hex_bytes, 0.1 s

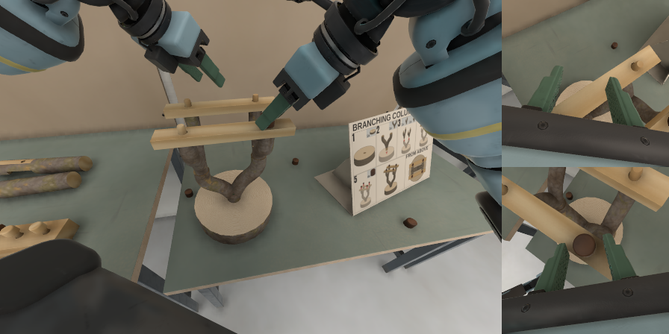R 36 138 273, -49 81 33, 57 0 82, 44. L -92 108 385, 38 73 57, 83 0 -55, 54. Base. Head 19 44. Camera 501, 0 69 72, 100 0 0

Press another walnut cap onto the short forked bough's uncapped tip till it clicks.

81888B7907C381B83D9117E47507E984D7EC7B181C800800800800800
